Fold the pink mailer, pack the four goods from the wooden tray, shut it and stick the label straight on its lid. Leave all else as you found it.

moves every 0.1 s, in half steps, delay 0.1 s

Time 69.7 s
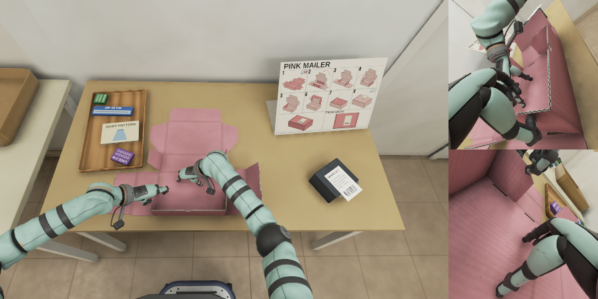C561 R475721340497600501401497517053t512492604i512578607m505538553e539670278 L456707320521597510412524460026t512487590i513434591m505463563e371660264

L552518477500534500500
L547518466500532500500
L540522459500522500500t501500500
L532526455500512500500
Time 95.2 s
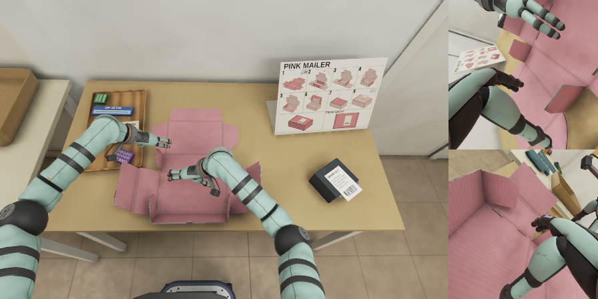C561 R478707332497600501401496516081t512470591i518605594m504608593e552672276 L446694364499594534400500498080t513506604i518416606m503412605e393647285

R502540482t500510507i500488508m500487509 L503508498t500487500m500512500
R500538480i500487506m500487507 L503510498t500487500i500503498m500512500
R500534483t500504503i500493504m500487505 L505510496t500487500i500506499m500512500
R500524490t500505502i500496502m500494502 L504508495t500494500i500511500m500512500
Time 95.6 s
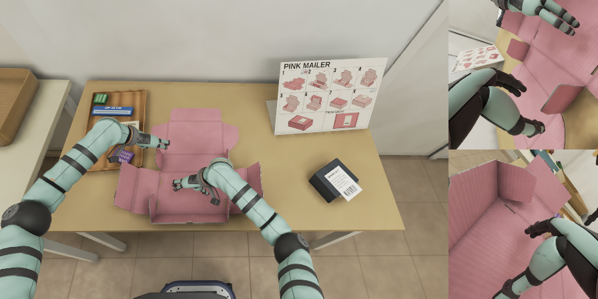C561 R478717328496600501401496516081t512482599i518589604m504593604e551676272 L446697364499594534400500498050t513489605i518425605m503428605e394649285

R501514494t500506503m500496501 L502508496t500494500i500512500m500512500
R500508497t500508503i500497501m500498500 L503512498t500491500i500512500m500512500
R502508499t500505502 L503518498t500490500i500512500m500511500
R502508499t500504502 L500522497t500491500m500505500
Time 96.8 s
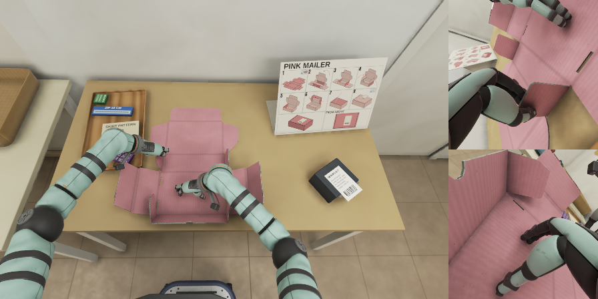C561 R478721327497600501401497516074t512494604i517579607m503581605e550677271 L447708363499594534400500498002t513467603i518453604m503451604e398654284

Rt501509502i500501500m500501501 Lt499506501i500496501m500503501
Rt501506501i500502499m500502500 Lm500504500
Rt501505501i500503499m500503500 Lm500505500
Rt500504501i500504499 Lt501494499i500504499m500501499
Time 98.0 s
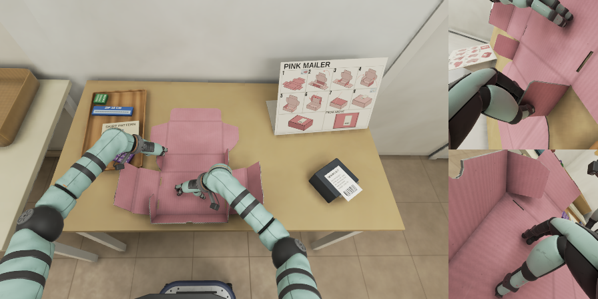C561 R478721328497600501401497516078t512492604i517584606m504580605e550677271 L447708363499594534400500498000t513466603i517456604m504456605e398654284

Li499515492
Rt500502501
hold
L500498497
L502490486503500500500
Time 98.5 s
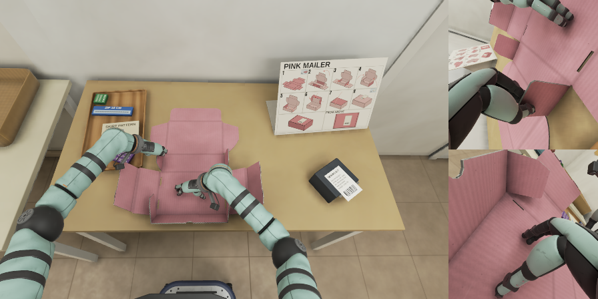C561 R478721328497600501401496516078t512491604i517584606m504580605e550677271 L447708363499594534400500498000t514466603i517456604m507456605e398654284

L502480472
L501478464504500499500
L502482462504500499500
L504484458504500499500e457494482
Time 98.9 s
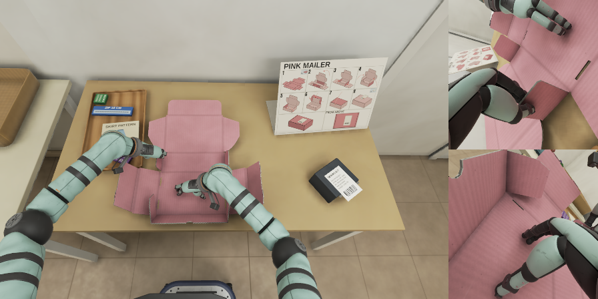C561 R478721327497600501401496516079t512491604i517584606m505580605e550677271 L447705358499593538400500498000t513466603i517456604m507456604e389655280

Rt500507502i500498500m499504501 L506486456504500499500
Rt500512503i500495501m499501501 L506492456504502499500t504475487i499514493m497511494
Rt500518503i500492501m499497501 L506496456504502499500
Rt499518503i500494501 L506502456504500499500
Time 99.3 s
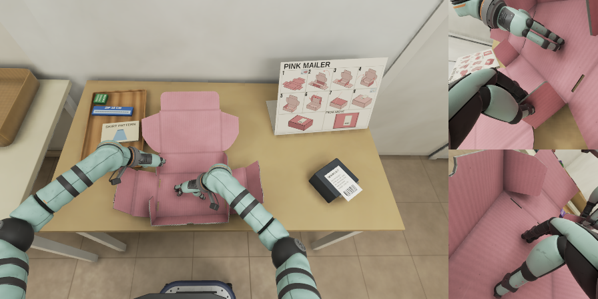C561 R478721327497600501401496516078t514491604i517580607m505583605e550677271 L448704349499591542400500498000t513466603i518457604m507457604e381654275

Rt499516503i500497500m499497501 L504508458503500500500
Rt499513503i500501500m499498501 L502514459503500500500t505474486i498513493
Rt499509502i500503499m499499500 L502518462503500500500
Rt499507502i500504499m499500501 L503524463503502500500
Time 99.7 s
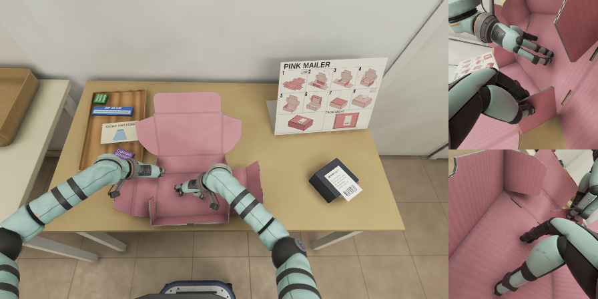C561 R478721327497600501401497516075t514493604i517578607m504584605e550677271 L448705341499589545400500498000t512466603i516457604m507457604e376656270

Rt499506501 L502526469503502500500t507474486i501514492
Rt499505501i501504499 L500518480502500499500
Rt499506501i501503499
Rt499510503i501500500m499498501
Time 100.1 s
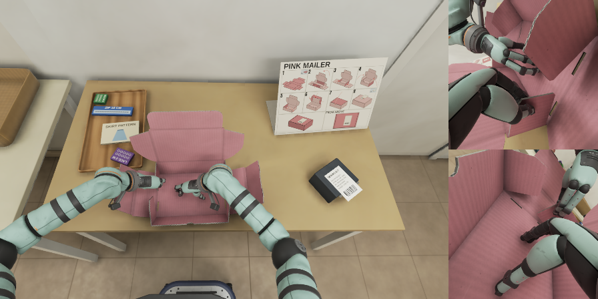C561 R478721327496600501401496516076t513493604i517579607m504584605e550677271 L448709336499588548400500498000t513467603i517457604m507457604e374659267

Rt499512503i500499500 Li499513493
Rt499511502 L502504499498500501500
Rt499510502i500502499m499499500 L502508499498496501500
R504510499t499509502 L502512499498494501500i497512494
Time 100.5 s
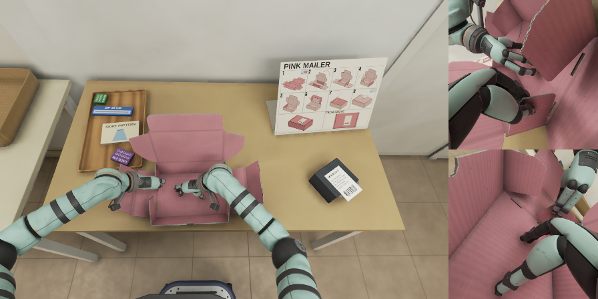C561 R478721327496600501401496516075t513493604i517578607m504584605e550677271 L448710335499588548400500498000t514467603i519457604m507457604e374659267

R506470495t500506502i501504499m499500500 L500510500
R508422494t500501500i501507498m500503500 Li496510494m497511494
R510390493t500494498i501510497m500505500 Lt504473485i494508495
R513386491t500493498 Li494510495
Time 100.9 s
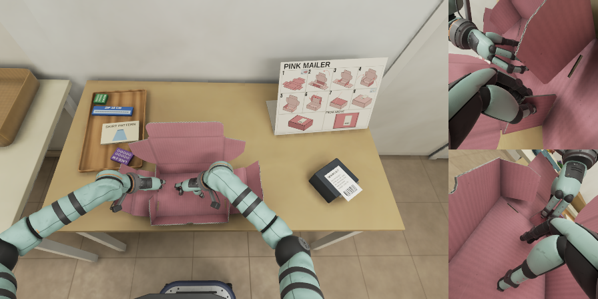C561 R479710327497600501401497516074t513496605i518580607m503585605e555673274 L448711336498588547400500496000t515467603i521457604m506457604e374660266

R528394487498504504500t500496499i500507498 Li496512494m498510495
R549406487497510507500e553474501 Lt506475486i498514493
R579438487494524512500e571494471 Li500515492
R603470485493536517500e587510442 Lm498512494
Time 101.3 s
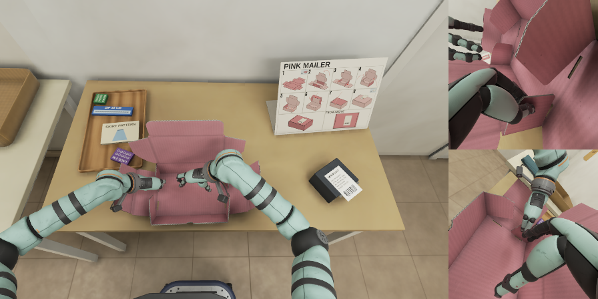C561 R487689324493600501403493522081t513491604i518587605m503588605e568667273 L448711335498588547400500496000t514466603i516457603m507457604e374660266

R613486485492540520500e588514424 Li499513493
R615494486491538519500e581512417
R615498486491538519500e573508413 Li497512494m500508496
R614500484491538519500e565506409 Lt505474486m501506497
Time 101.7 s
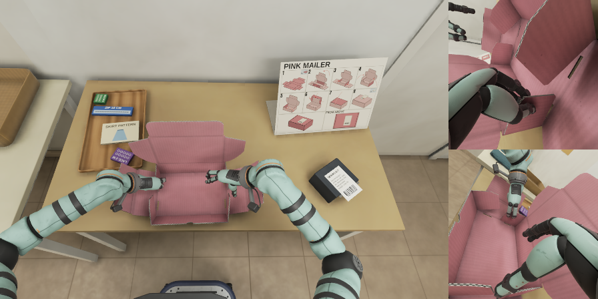C561 R512686321478598499415482550081t513491604i518587605m503588605e586670255 L449711335498588547400500496000t515466603i520457604m503457604e374660266

R614500484493538517500e555502409
R613500485493538517500e544500411
R612504484491540519500e536500413 Lm500508496
R603512482493542517500
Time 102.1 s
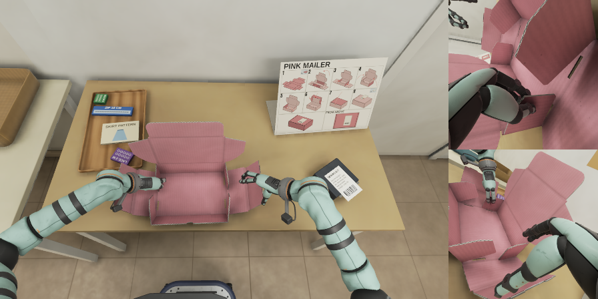C561 R536687318464593502437474573081t513491604i518587605m503588605e597670234 L448711335498588547400500496000t515466603i521457604m504457605e374660266

R572528480494546516500 L499502498
R536546479493548515500 Lm502507497
R506562478493550515500e459552429
R488570477494550512500e436566432
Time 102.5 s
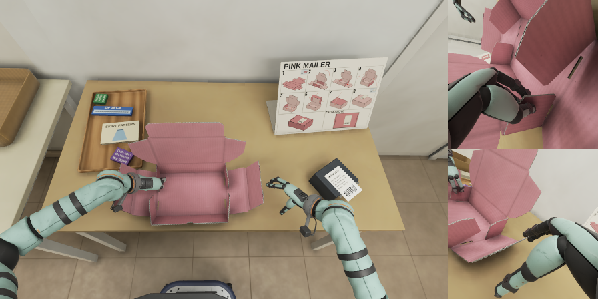C561 R550695314455589512470473591081t513491604i518587605m503588605e594677217 L449711335498588547400500496000t515466603i521456604m503457605e374660266

R476570478496542508500e426564442 Li496513493m501509495
R470564482497530507500e425554458
R480538490498516504500
Li499515492m499511494
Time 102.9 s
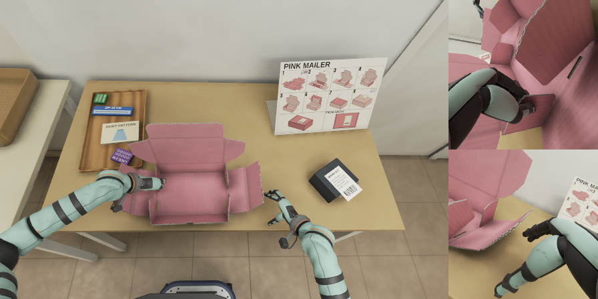C561 R545709311453586522498474597081t513491604i518587605m503588605e580688207 L448711335498588547400500496000t515466603i517456604m505456605e374660266

R499500498
hold
hold
hold
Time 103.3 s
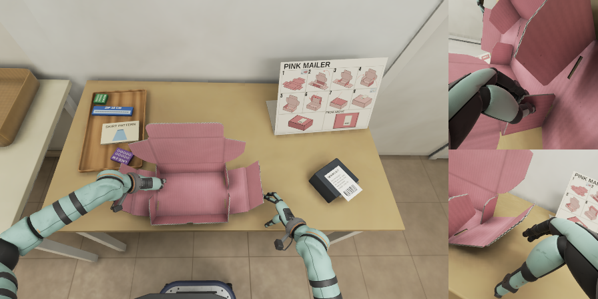C561 R545710311454586522499475597081t513491604i518587605m503588605e580688207 L449711335498588547400500496000t515466603i518456604m505457605e374660266

hold
R497498500
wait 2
Lt504475487i498514493m500510494
hold
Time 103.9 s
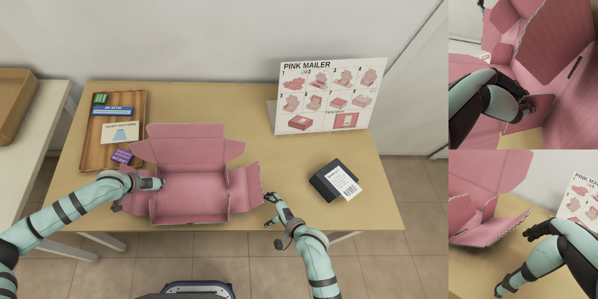C561 R544710311454586522499475597081t513491604i518587605m503588605e579688207 L449711335498588547400500496000t515466603i518456604m505457605e374660266

R489494495509502499500t500497499i500503499m500503500
R469490491524506500500 Lt503475487m497512493
R453486490533508501500t500494497i500506497m500506498
R443484492534508500500t500490495i500513493m500510494
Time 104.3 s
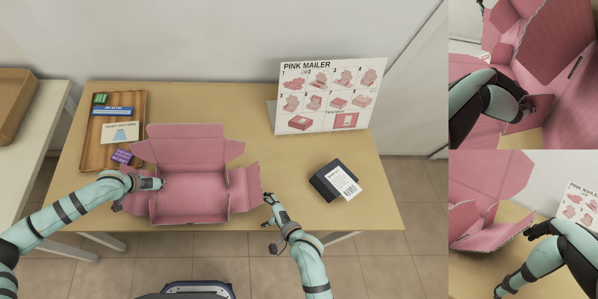C561 R539708310455582536502460592081t513488603i518590604m503591605e571692201 L449711335498588547400500496000t515466603i517456604m505457605e374660266

R438484496533506501500t502488493i500510494m500510493 Lm499511494
R437484498531506502500t500491494i500512492m500508494
R439486497530508503500t499501500i501502497m500499501 Lm500510495
R439488497525510504500t499500499i501505494m500501499 Lm502508496
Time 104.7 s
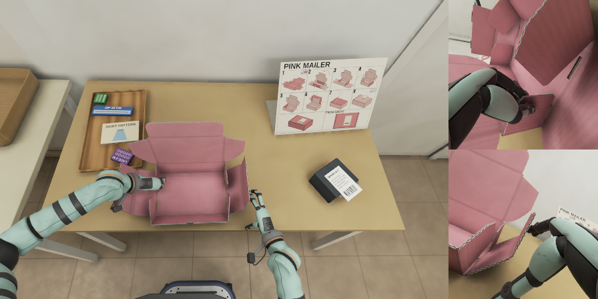C561 R525705310457570557508440579081t513478597i517600599m503601598e555696195 L449711335498588547400500496000t514466603i517456604m502457605e374660266

R437488498519512506500i501504493
R436490497514514509500
R449492497509512509500i501503496 Li499515492m500510494
R472494498502506503500i501501499
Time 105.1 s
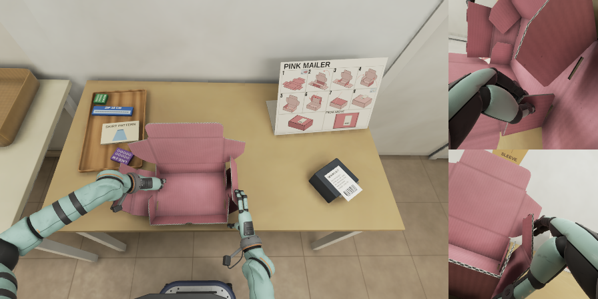C561 R512703310460560569519432571081t513478596i517604592m503601598e536696192 L448711335498588547400500496000t514466603i518456604m505456605e374660266

R490496500501502502500t500504503i501501501m500496503
R497496500i500495506e502502503
R498494501i500505498m500496503e508502504
Rm500496503e505502504
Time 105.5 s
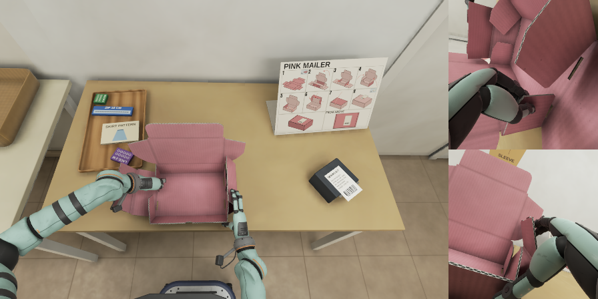C561 R511702311460560570520432570081t513481599i517604594m503598600e534696192 L448711335498588547400500496000t514466603i518456604m504456605e374660266

R498494501
R498494501m500500499e504502505
R497494502t500501501e504500505
Rm501502499e504500505
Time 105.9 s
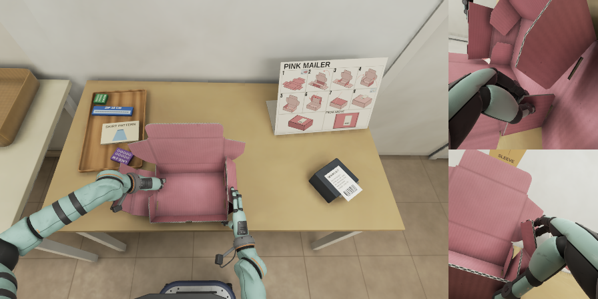C561 R510701311460560570520432570081t513482599i518610590m503597601e535697193 L448711335498588547400500496000t514466603i518456604m504456605e374660266

R498494501
R498494501t500501500e504502505
R498494501t500507503e506502505
R497494502499498498500t500506503i500497502m500498501
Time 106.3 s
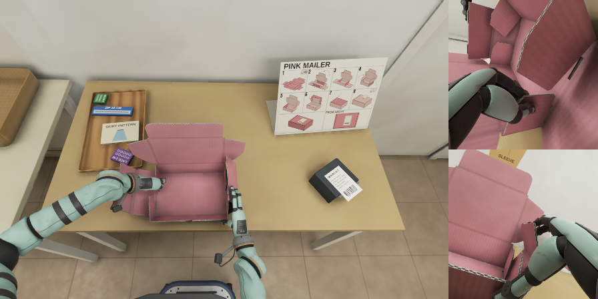C561 R510701312460560570521432570081t513484600i518610590m503598601e536697193 L448711335498588547400500496000t514466603i518456604m504457605e374660266

R497496502500498497500t500501500m500497501
R497496502502498499500i500495504m500494502
R497496502502496499500t501503500i500493505m501492503
R497496502500496497500t500505502m501495503
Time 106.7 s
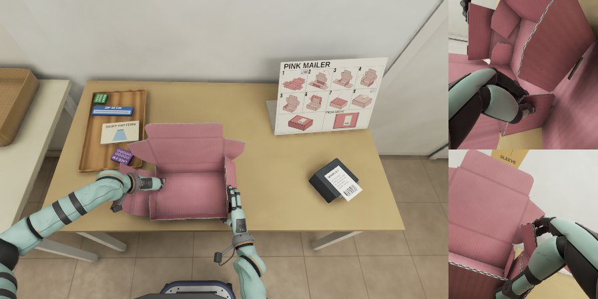C561 R509700312459560569518431570081t512485601i517605594m503594602e537697195 L448711335498588547400500496000t514466603i518456604m504457604e374660266

R498496504t500506502
R498496504502498499500
R497496502502496499500m500499500
R497496502500494497500t501501500
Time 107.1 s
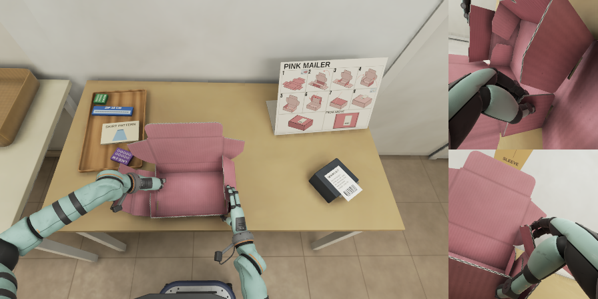C561 R509700313459560569516431570081t512490602i517601596m503592604e539698196 L448711335498588547400500496000t514466603i518456604m504457604e374660266

R497496502502494496500m500499500
R497498502502494496500 Lt503476487i498514493
R495498504502494496500t501502501
R495496504502494496500i500499501
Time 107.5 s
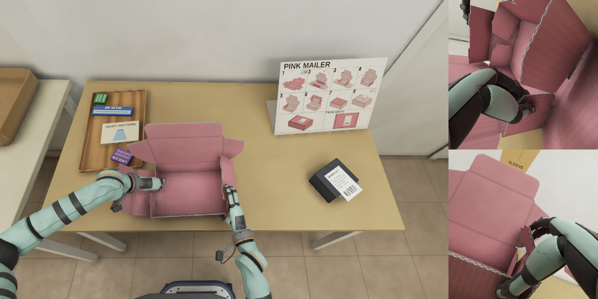C561 R508700314457560567510429570081t512490602i517601596m503591604e543698198 L448711335498588547400500495000t515466603i521456604m504457604e374660266

R495498504502494496500 Li496512494m500509495
R496498505502494496500m500499501
R498498504500494497500m500498501
Ri500499500 Li499515492m502508496
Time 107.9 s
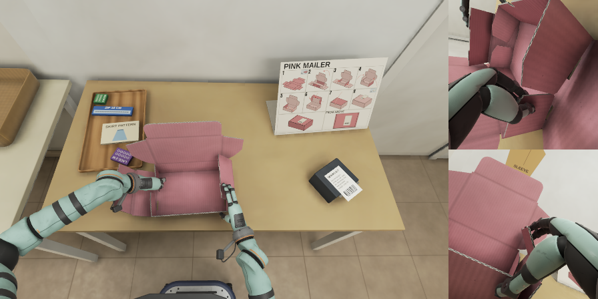C561 R507700315456561566505428569081t513491603i517600597m502591604e547698201 L448711335498588547400500495000t514465603i517455604m502457604e374660266

hold
Rt500502500m501498500 Lt503477488i500516492
Li500516491m500510494
hold
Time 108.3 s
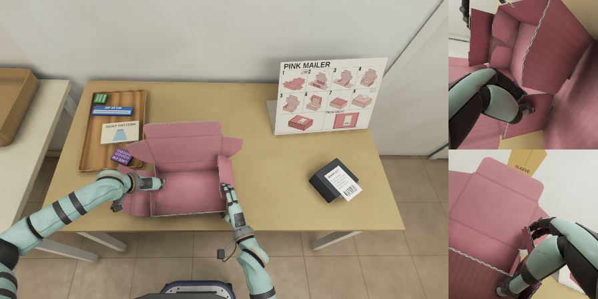C561 R507700315456561566505428570081t513491603i517599597m503591604e547698201 L448711335498588547400500496000t514465603i517456604m506457605e374660266

R499498498502500499500t500501501 Li499516492m498511494
R499498498502500496500 Li499514493m497512493
R500498500504502495500
R498498501505502496500
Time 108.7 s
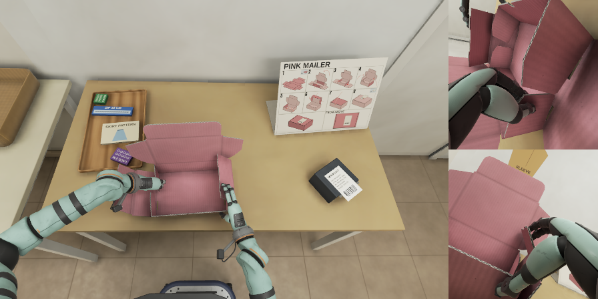C561 R507700315458561567504427568081t513491603i517599597m503591604e546698201 L448711335498588547400500496000t514466603i515456604m505457604e374660266

R498498501505502496500 Li501516491m499510494
R498498501504502495500t499502500i500500501
R498498501504502495500 Li501517491m500509495
R498498501504500495500i500499501 Li499515492m502506497
